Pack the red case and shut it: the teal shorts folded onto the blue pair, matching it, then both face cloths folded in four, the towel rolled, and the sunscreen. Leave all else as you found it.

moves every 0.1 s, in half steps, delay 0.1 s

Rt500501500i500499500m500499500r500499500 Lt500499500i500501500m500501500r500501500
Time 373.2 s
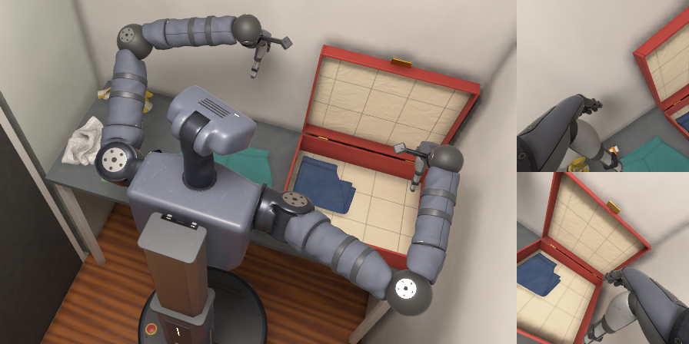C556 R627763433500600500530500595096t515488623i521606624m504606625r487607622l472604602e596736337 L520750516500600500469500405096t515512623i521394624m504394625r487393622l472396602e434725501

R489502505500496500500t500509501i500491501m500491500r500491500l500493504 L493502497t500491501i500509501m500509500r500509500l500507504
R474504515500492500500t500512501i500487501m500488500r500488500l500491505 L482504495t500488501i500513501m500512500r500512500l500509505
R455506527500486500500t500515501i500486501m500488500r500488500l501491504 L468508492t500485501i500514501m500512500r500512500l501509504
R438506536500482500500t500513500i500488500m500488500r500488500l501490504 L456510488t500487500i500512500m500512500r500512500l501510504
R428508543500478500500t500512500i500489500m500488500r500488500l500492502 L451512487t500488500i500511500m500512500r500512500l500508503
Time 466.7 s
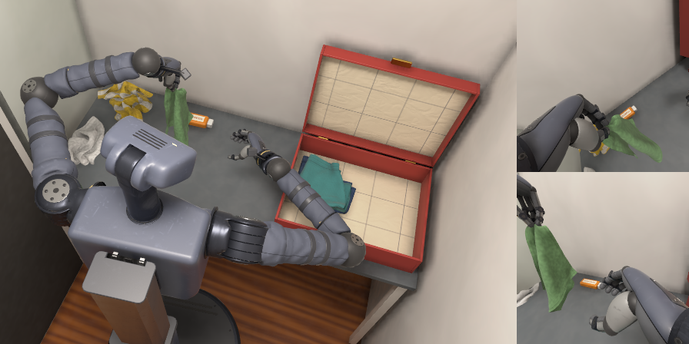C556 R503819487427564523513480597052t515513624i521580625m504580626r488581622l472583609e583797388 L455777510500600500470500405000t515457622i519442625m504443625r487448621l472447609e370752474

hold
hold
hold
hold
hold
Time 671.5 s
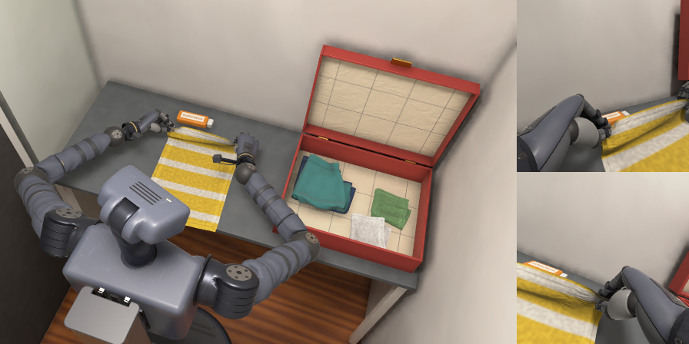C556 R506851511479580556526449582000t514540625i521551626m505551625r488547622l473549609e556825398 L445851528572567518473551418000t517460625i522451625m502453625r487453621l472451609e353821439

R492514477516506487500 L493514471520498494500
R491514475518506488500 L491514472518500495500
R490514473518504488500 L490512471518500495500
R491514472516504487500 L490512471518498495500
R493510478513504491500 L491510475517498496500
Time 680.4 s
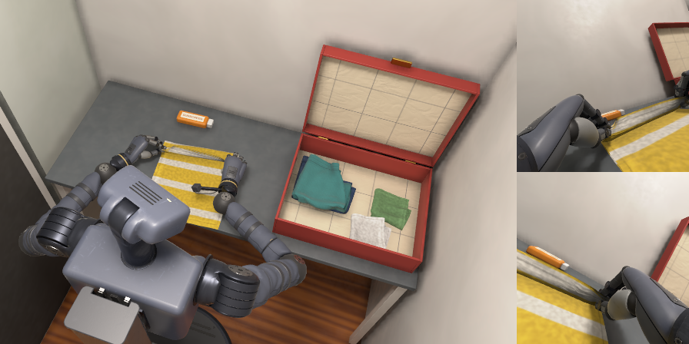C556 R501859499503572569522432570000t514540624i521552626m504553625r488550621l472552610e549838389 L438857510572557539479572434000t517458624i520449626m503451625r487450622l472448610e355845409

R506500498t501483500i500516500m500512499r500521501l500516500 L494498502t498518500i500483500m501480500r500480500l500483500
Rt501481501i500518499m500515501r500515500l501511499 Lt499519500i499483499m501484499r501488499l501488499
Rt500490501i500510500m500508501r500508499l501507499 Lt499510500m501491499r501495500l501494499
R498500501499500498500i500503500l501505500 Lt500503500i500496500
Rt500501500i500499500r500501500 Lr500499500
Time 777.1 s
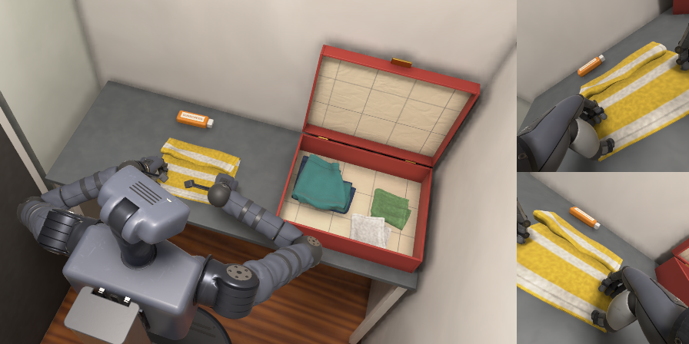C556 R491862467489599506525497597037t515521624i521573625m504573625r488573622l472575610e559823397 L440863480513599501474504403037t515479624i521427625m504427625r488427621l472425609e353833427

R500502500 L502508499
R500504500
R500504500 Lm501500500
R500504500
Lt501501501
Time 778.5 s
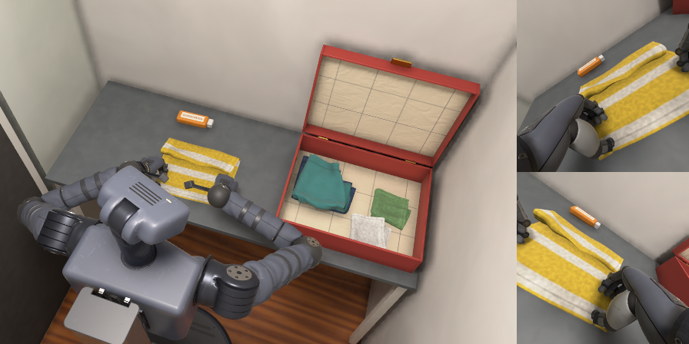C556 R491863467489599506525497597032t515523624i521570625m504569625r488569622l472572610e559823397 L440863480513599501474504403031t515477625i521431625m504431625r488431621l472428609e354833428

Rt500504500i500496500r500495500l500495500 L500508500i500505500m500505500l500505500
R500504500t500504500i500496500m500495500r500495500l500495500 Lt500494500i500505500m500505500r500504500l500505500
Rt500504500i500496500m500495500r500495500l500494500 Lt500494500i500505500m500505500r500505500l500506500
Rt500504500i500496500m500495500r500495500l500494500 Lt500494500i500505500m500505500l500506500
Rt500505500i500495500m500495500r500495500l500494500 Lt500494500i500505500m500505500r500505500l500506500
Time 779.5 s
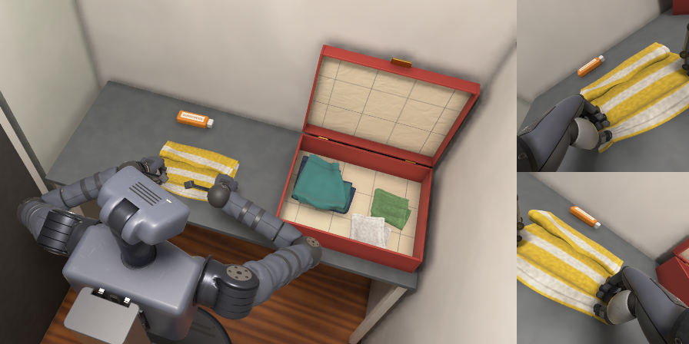C556 R491863467489599506525497597007t515534625i521557626m504557625r488553622l472554610e559823397 L440862480513599501474504403005t516464626i521444626m504444626r488445622l473446610e354833428

Rt500506500i500494500m500495500r500495500 L499508498i500506499m500507499r500505500
Rt500507499i500493499m500494500 Li500503499m501506500r500505500
Rt500503499i499492498m500494499 Lt500494499i500504499m501501500r500504500l500501500
Rt500506498i499494498m500497499 Lt501482494i499510496m501503497r500503500
Rt501519494i498489496m501496497 Lt502470488i498516493m500506496
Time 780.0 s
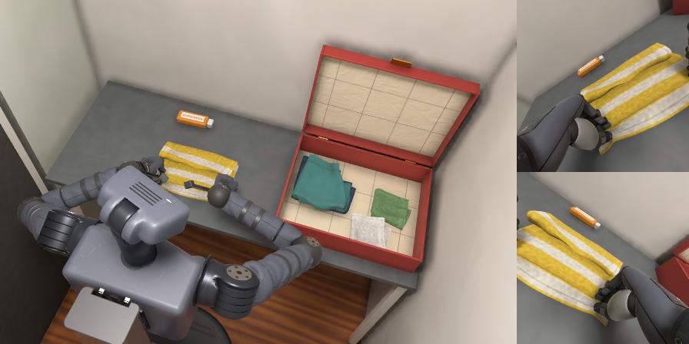C556 R491863467489599507525496597003t515534626i522552626m503552626r488548622l472549609e559823397 L440862480513599501474504403002t516465626i522447626m504449626r487452622l472451609e353833427

R500506500t503531488i498484494m501493496 Lt504463482i497521490m500509495
Rt505539482i498480491m501491495
R500506500500500500500 L498508501
hold
Rt505537482 L498508501t504466483
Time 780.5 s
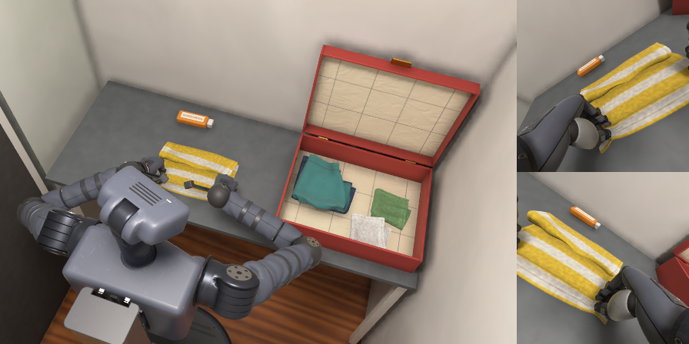C556 R491863467489599507525496597000t515537625i521552626m504551625r488548622l472549609e559823397 L440863480513599501474504403000t515462625i523446627m502449625r487453622l472451609e353833427

R501504502m501491495
R501506502
hold
hold
hold
hold
L498510501
hold
L498508501
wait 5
R502494503 L499496503
R502478506 L501482504
R503460508501500502500 L500462507499500498500
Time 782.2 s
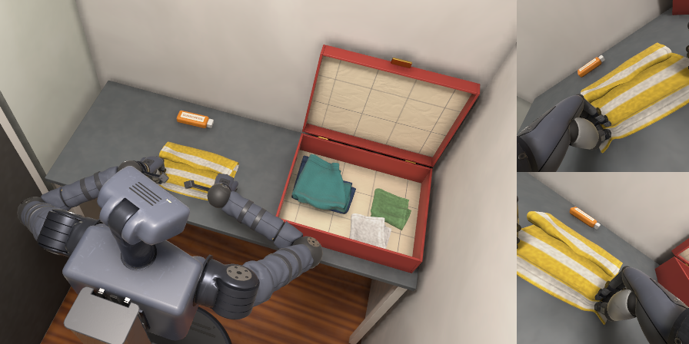C556 R491861467489599506525497597000t515537625i521552626m504551625r488548622l472549609e559822397 L440861481513599500474504403000t515461625i523447626m502449625r487453622l472451609e354833428

R502446506 L500446507
R502440503499500503500 L501440504498500497500
R501440502499500506500 L499440503497500495500
R501440502500500507500e509474511 L499442503497500495500
R500440500501500509500e511472509 L499440503496500493500
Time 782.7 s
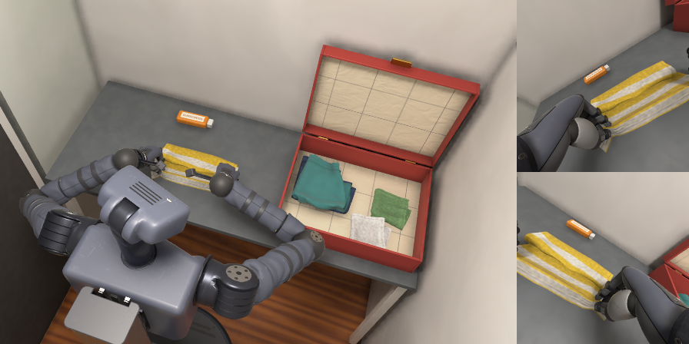C556 R492845468485599507525497597000t515537625i521552626m504551625r488547622l472549609e561817400 L440846482516599498475503403000t515461624i523447626m502449625r487453622l472451609e355829434

R502442499501502509500 L498440501494502492500
R502442499501502509500t505537482 L497442502494502492500
R500442500501500509500 L498442504497502492500
R500442500499500510500 L499440503497500492500
R501442497499500510500 L498442501494500492500
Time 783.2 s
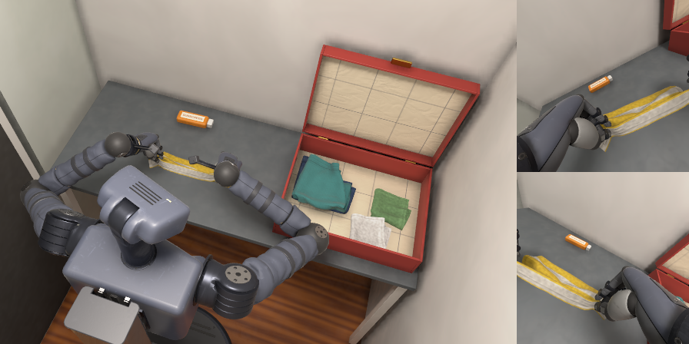C556 R491829468476597507527499596000t514537625i521552626m504551625r488547622l472549609e562811403 L440829482524597494474501403000t515461624i523447626m502449625r487453622l472451609e356824439

R501440497501500509500 L498442501494502492500
R499442498501502509500 L497442502496502491500
R499442498501502509500e504474509 L496442501496502491500
R498442497502500511500e504474507 L496442498496500491500
R498442494502500511500e504476507 L497440495496500491500
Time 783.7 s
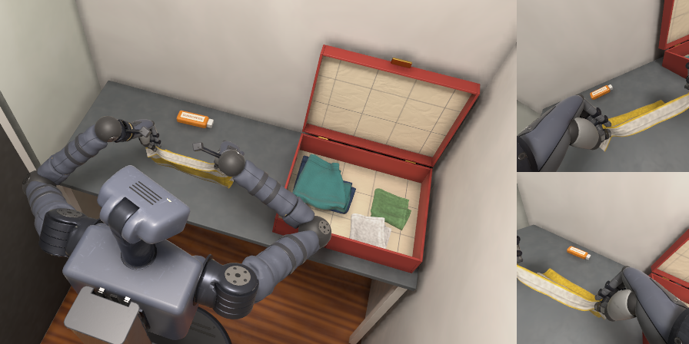C556 R491812468468594509527500596000t514537625i521552626m504551625r488547622l472549609e563804405 L440813482532594490473499404000t515461624i523447626m502449625r487453622l472451609e358819445

R498442489502500511500 L496442493496502491500
R497440488502502511500 L494442492498502489500
R494442487502502511500 L491442489498500489500e492470513
R493444486504500509500 L490442488496500491500e478456510
R493444483504500509500 L491442487496502491500e479460509
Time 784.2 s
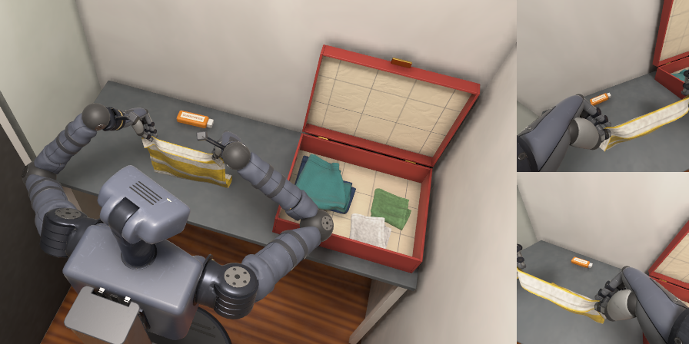C556 R489797465459590512528500596000t514537625i521552626m504551625r488547622l472549609e563799407 L438797479541590487472499404000t515461624i523447627m502449625r487453622l472451609e357811449

R493444483502500511500 L492444484498502489500e491470508
R492448481502500511500 L492448484498500489500e486470504
R492448481504502509500 L489450483496502491500e478464500
R492450477503502508500e503468505 L488450479496502491500e484468501
R490450473503500508500e512454497 L489450476497502492500e491472504
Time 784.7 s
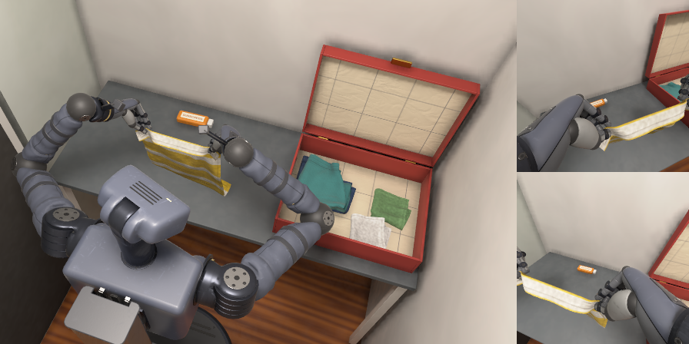C556 R487782459451586515529500596000t514537625i521553626m504551625r488547622l472549609e563792410 L436782475549586485471499404000t515461624i523447627m502449625r487453622l472451609e353802450

R489454469503500508500e511454498 L487452473497502492500e481462496
R489456464503500508500e509454496 L486454468497500492500e476462492
R486456461502502506500e510448493 L483456463498500494500e486482497
R485458459502502506500e505454497 L483458463498502494500e489480498
R488468467502500506500e500470500 L487468470497502495500e489482498
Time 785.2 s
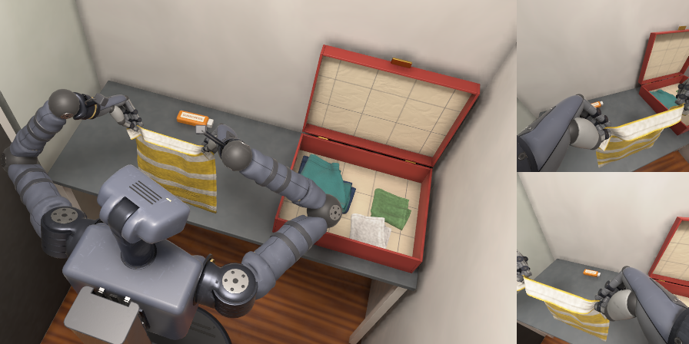C556 R483769450446582518530500595000t514538625i521553626m504551625r488547622l472549609e566779408 L432770466554582483470500405000t515461624i523446627m502449625r487453622l472451609e349794449

R492476477501500504500e502474496 L490478478498502497500e482480490
R497486488499500503500e506480494 L495488489
L498496497499500498500
hold
hold
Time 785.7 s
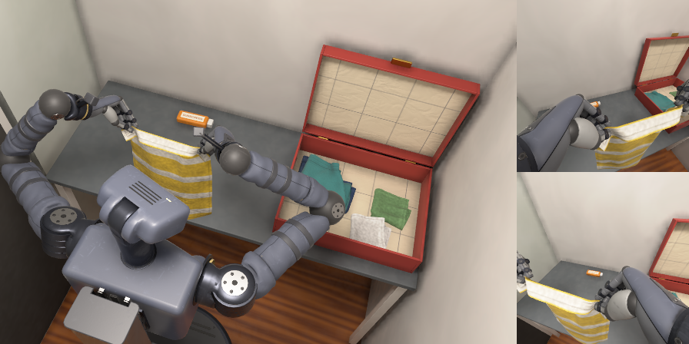C556 R482766446444581518530500595000t514538625i521553626m504551625r488547622l472549609e566775408 L431766462556581482470499405000t515461624i523446627m502449625r487453622l472451609e346791448

hold
R500500500
hold
hold
hold
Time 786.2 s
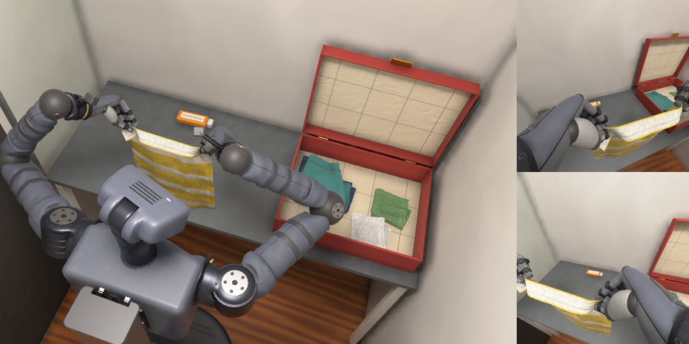C556 R482766446444581518530500595000t514538625i521553626m504551625r488547622l472549609e566775408 L431766462556581482470499405000t515461624i523446627m502449625r487453622l472451609e346791447

hold
hold
hold
hold
hold
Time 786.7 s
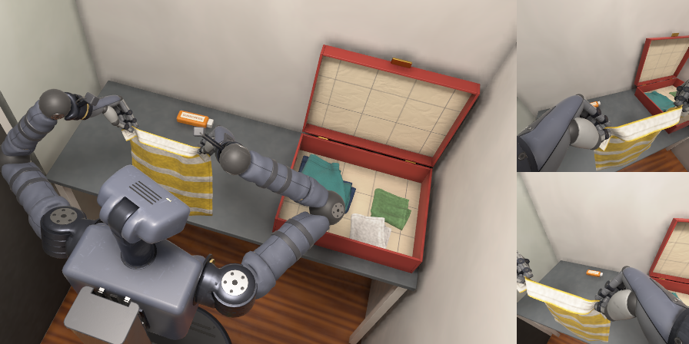C556 R482766446444581518530500595000t514538625i521553626m504551625r488547622l472549609e566775408 L431766463556581481470499405000t515461624i523446627m502449625r487453622l472451609e346791447

hold
hold
hold
hold
hold
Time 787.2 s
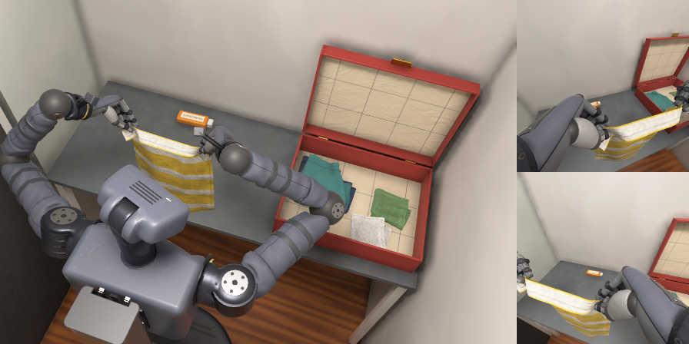C556 R482766446444581518530500595000t514538625i521553626m504551625r488547622l472549609e566775408 L431766463556581481470499405000t515461624i523446627m502449625r487453622l472451609e346791447

hold
hold
hold
hold
hold
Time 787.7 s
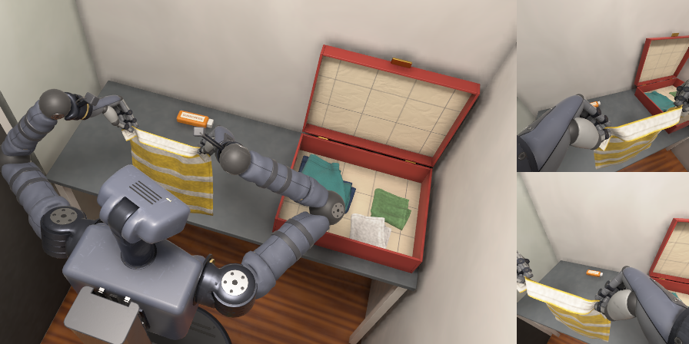C556 R482766446444581518530500595000t514538625i521553626m504551625r488547622l472549609e566775408 L431766463556581481470499405000t515461624i523446627m502449625r487453622l472451609e346791447

hold
hold
hold
hold
hold
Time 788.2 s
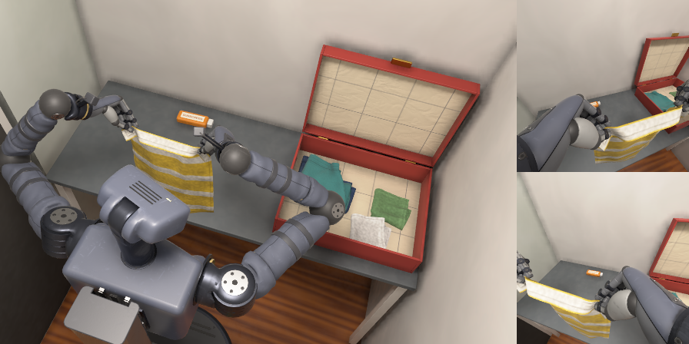C556 R482766446444581518530500595000t514538625i521553626m504551625r488547622l472549609e566775408 L431766463556581482470499405000t515461624i523446627m502449625r487453622l472451609e346791447

hold
hold
hold
hold
hold
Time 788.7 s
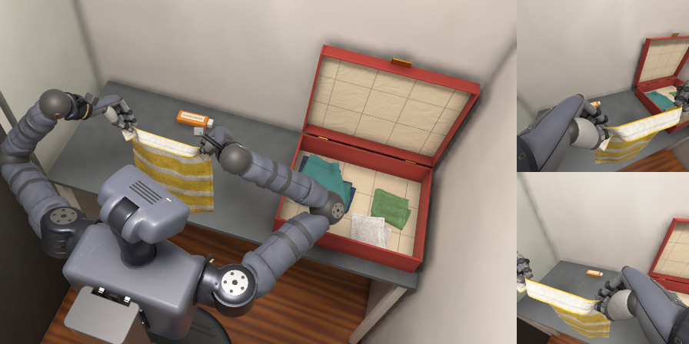C556 R482766446444581518530500595000t514538625i521553626m504551625r488547622l472549609e566775408 L431766463556581482470499405000t515461624i523446627m502449625r487453622l472451609e346791447

hold
hold
hold
hold
hold
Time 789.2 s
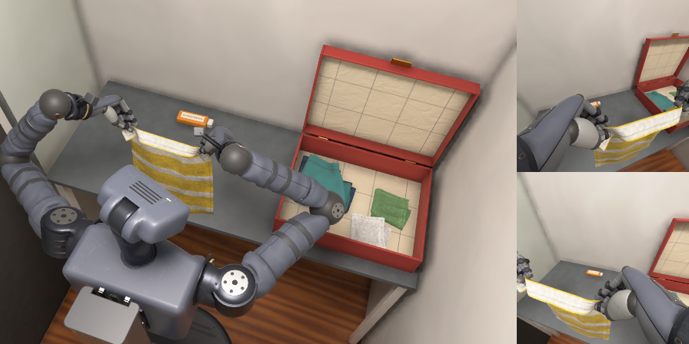C556 R482766446444581518530500595000t514538625i521553626m504551625r488547622l472549609e566775408 L431766463556581482470499405000t515461624i523446627m502449625r487453622l472451609e346791447

hold
hold
hold
hold
hold
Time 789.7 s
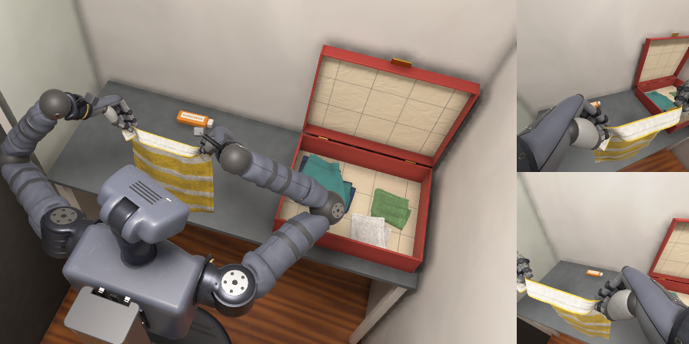C556 R482766446444581518530500595000t514538625i521553626m504551625r488547622l472549609e566775408 L431766463556581481470499405000t515461624i523446627m502449625r487453622l472451609e346791447

hold
hold
hold
hold
hold
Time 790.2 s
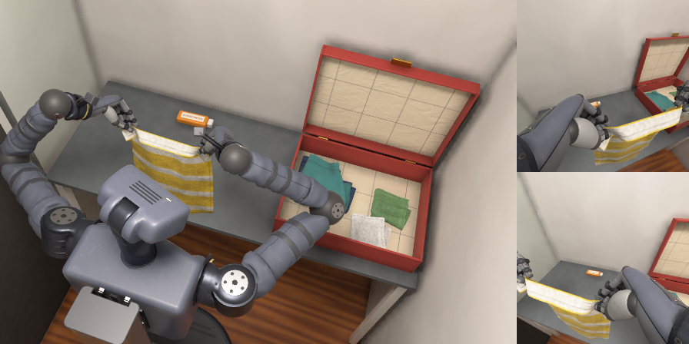C556 R482766446444581518530500595000t514538625i521553626m504551625r488547622l472549609e566775408 L431766463556581481470499405000t515461624i523446627m502449625r487453622l472451609e346791447

hold
R495500482498500501500 L493500483498500501500
R489500464495500503500e506478491 L489500464494500502500
R483500449492500506500e510464486 L483500449491500501500e477486484
R480500441489500505500e503470491 L481500443489500502500e465476468
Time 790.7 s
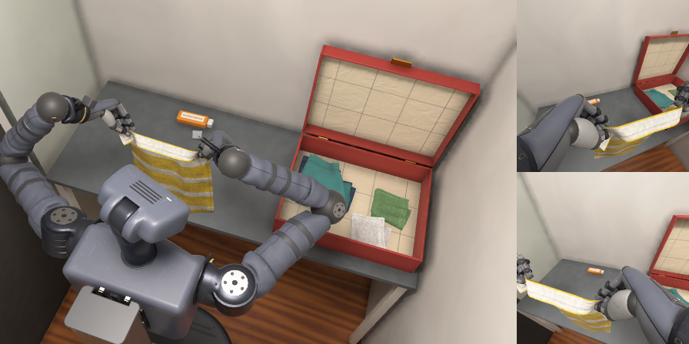C556 R480766440442580515530504595000t514538625i521553626m504551625r488547622l472549609e567771406 L429767456555581479470495405000t515461624i523447627m502449625r487453622l472451609e343789445

R485502452489500505500 L485500455487500502500e470474472
R491508472489500505500 L490506473487500502500
R498532489491500504500 L497530488491502501500
R501554497492498503500 L501554497494502502500
R502556503 L501558502497500502500
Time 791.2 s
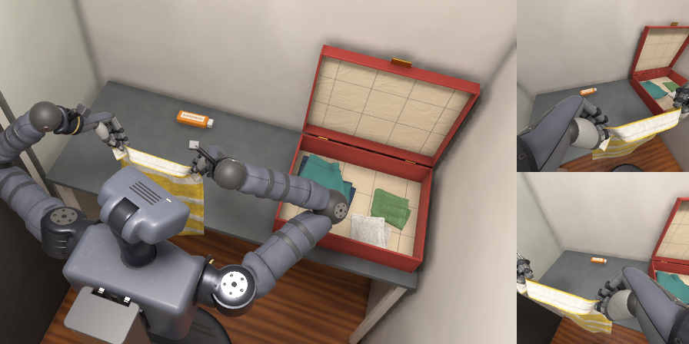C556 R477773432439579508530514594000t514537625i521552626m504551625r488547622l472549609e568773406 L427773449554579471470486406000t515461624i523447626m502449625r487453622l472451609e336789437

R504550509499500498500 L502548511499500503500
R509540528499500496500 L509540528502500503500
R514534546501500494500 L515534545504500502500
R517532556502500496500 L519530554504502502500
R517530556502500496500 L517530556505500504500
